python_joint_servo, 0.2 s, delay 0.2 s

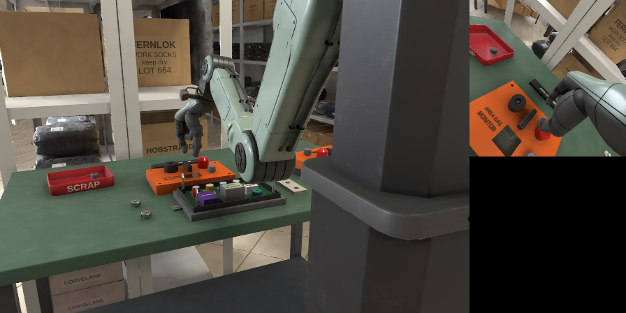R joints 1 26 95 12 -87 -17, 713 45 80, -2 0 -100, 95 32 -2, 22, tips 19 28 148, 20 84 150, 8 53 90, -13 48 79. Torso joints 661. Base. Camera -326 281 367, 90 -33 -28, -34 -94 0
arm.servo_j([0.024, 0.459, 1.652, 0.206, -1.513, -0.291])
arm.gripper.move(0.022)
arm.move_thumb(0.019, 0.028, 0.148)
arm.move_index(0.020, 0.084, 0.150)
arm.move_middle(0.008, 0.053, 0.090)
arm.move_ring(-0.013, 0.048, 0.079)
torso.move(0.661)
base.move(0.000, 0.000, 0.000)

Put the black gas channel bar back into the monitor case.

arm.servo_j([-0.046, 0.593, 1.363, 0.026, -1.310, -0.044])
arm.move_thumb(0.019, 0.027, 0.148)
arm.move_index(0.019, 0.084, 0.150)
arm.move_ring(-0.013, 0.048, 0.080)
